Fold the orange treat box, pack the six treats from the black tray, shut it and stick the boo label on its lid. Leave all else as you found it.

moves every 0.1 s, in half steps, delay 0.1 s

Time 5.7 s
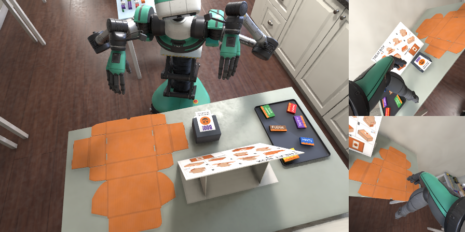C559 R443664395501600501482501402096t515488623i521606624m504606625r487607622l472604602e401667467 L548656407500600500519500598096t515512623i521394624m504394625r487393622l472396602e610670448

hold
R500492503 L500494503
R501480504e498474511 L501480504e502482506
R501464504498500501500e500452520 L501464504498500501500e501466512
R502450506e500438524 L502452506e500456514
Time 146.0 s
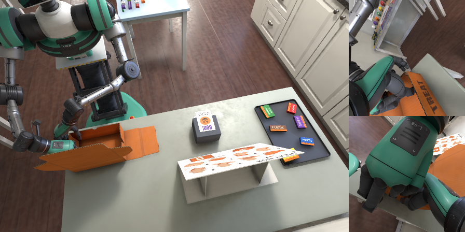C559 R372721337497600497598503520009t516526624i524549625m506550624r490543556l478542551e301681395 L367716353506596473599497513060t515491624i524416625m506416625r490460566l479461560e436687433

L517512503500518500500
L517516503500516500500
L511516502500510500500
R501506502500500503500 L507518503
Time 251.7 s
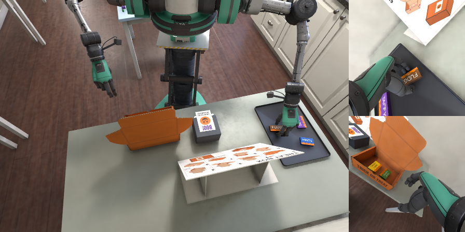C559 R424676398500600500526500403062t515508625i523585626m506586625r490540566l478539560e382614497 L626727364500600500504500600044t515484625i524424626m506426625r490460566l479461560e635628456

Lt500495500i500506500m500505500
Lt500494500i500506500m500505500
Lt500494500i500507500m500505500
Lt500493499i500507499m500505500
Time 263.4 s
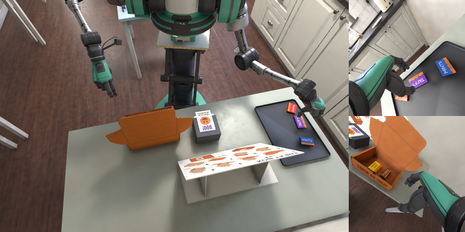C559 R424676398500600500526500403062t515508625i523585626m506586625r490540566l478539560e382614497 L657713374500600500400500499055t515488625i524418625m507418626r490460566l478461560e591685447

L502570499
L500562500t500498500i500502500m500502500
L500538500t500495500i500505500m500505500
Li500505500m500505500
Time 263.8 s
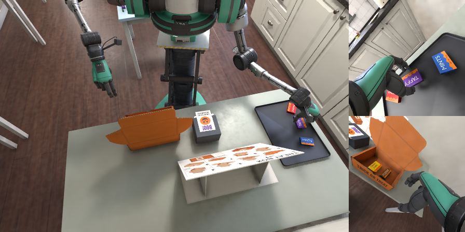C559 R424676398500600500526500403062t515508625i523585626m506586625r490540566l478539560e382614497 L657726374500600500400500498054t515488625i524419625m507419626r490460566l478461560e589686447

L500500500t500496500i500505500m500506500
Lt500496500i500505500m500506500
Lt500496500i500505500m500506500
Lt500496500i500505500m500506500
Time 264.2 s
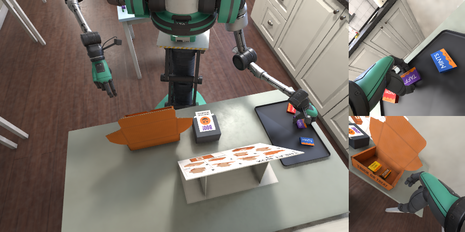C559 R424676398500600500526500403062t515508625i523585626m506586625r490540566l478539560e382614497 L657727374500600500400500498041t515483625i524427625m507427626r490460566l478461560e589686448

Lt500500499i500502500m500501500
Lt500495499m500502499r500500499
Lt501489498i499503499m500504498r500500497l501500498
L500496500t501486498i499505499m499506498
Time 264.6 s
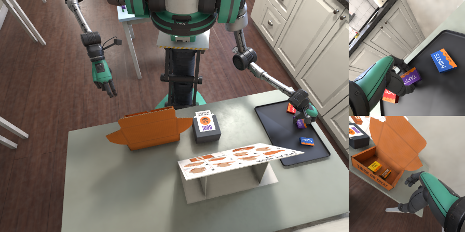C559 R424676398500600500526500403062t515508625i523585626m506586625r490540566l478539560e382614497 L657727374500600500400500498039t515482624i524428626m507428626r490459565l479461559e589686448

L498458501500502500500r500500497l501500497
L491410501500504500500i500506499m500507498r500500497
L463404504500514500500l501500497
L427426505500528500500r500500497
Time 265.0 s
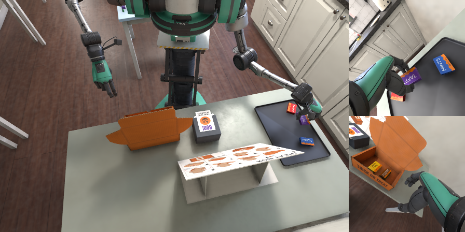C559 R424676398500600500526500403062t515508625i523585626m506586625r490540566l478539560e382614497 L654713374500600499400500503037t515481624i524428625m507429625r490460562l479461556e589687448

L394454510503542500500
L373472512503552500500t500488498r500499497l500500498e470526561
L364480513501556502500e472524567
L364482513501556502500e485516565
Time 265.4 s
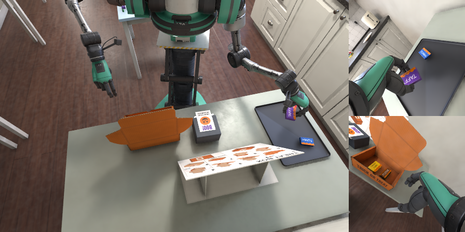C559 R424677398500600500526500403062t515508625i523585626m506586625r490540566l478539560e382614497 L628705376501600500408501538037t515481624i524429625m507429625r490459558l479461553e582692460

L362482513501556502500r500499498l500499498e507506561
L362482513502558503500e509502550
L363482507502558503500e499502530
L364482496502556503500t501488498r500499499l500499499e494502509
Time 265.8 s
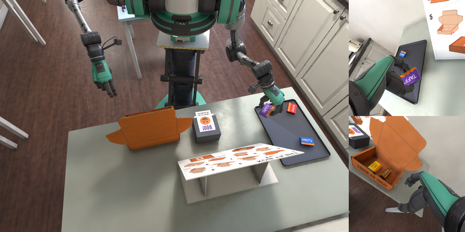C559 R424676398500600500526500403062t515508625i523585626m506586625r490540566l478539560e382614497 L603701378501600500428501569037t515481624i524429625m507429625r490458557l479460552e583693469

L366482485502558503500e495500489
L365482476501560502500e496500473
L363488480501564502500e496500471
L361492488500568503500e496500473
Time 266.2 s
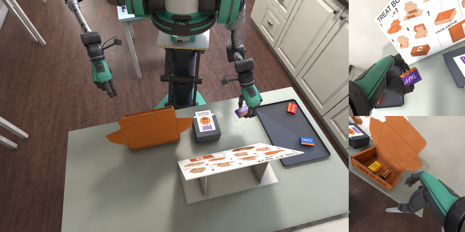C559 R424677398500600500526500403062t515508625i523585626m506586625r490540566l478539560e382614497 L574697373501600500464500593037t515481624i524429625m507429625r490458556l478459551e582693468

L362496503500572503500
L364500519501576502500
L369500530501578502500
L376500537502578503500
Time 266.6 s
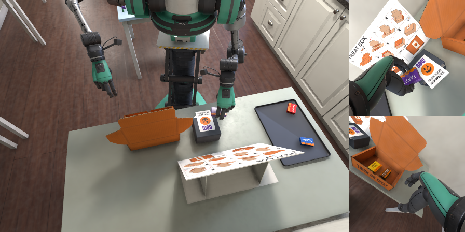C559 R424676398500600500526500403062t515508625i523585626m506586625r490540566l478539560e382614497 L541696375502600500525500597037t515481624i524429625m507429625r490458556l478459551e582692461

L377500527502576503500
L374502509501574502500
L372504496500572503500
L370506490501568504500
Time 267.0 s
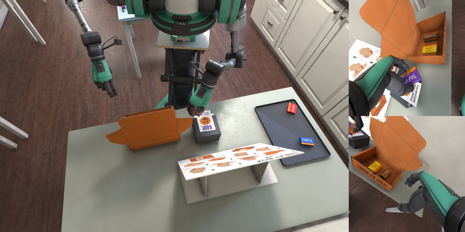C559 R424676398500600500526500403062t515508625i523585626m506586625r490540566l478539560e382614497 L514696378501600500572499569037t515481624i524429625m507429625r490458556l478459551e577691449

L372508486502560503500e453472418
L372510483501554502500e464456405
L374512479500550503500e470440399
L380514477500546503500e465430402
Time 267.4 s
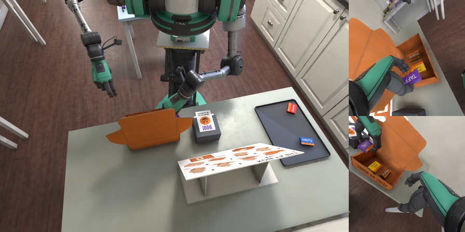C559 R424676398500600500526500403062t515508625i523585626m506586625r490540566l478539560e382614497 L489698374501600500593499537037t515481624i524429625m507429625r490458556l478459551e570685435

L421508483500530503500e472448437
L470502492e488478477
L496500498
hold
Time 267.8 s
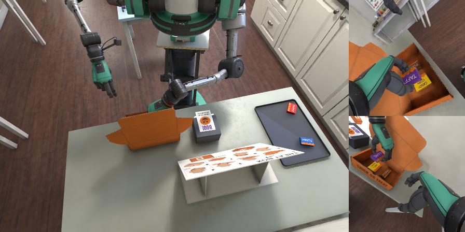C559 R424677398500600500526500403062t515508625i523585626m506586625r490540566l478539560e382614497 L475699371501600500598499519037t515481624i524429625m507429625r490458556l478459551e565674421

hold
hold
hold
L499500498
